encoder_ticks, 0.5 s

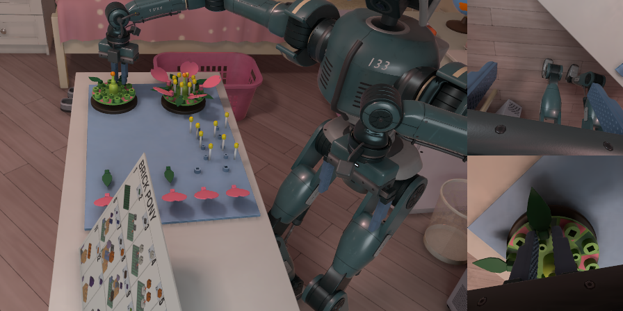R joints 95 83 -109 66 -83 78 125, 379 -646 64, 1 1 -100, -59 81 0, 17. L joints 119 57 -101 110 -71 97 -127, 409 252 257, 0 0 -100, 0 -100 0, 110. Torso joints 361. Base. Camera 1037 584 858, -55 -57 -61, -77 63 10
3134,2997,813,2795,1099,2937,3470,17,3401,2692,902,3296,1245,3157,602,110,361,0,0,2048

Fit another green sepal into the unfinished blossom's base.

3222,3022,907,2906,1036,3102,3343,42,3401,2692,902,3296,1245,3157,602,110,361,0,0,2048
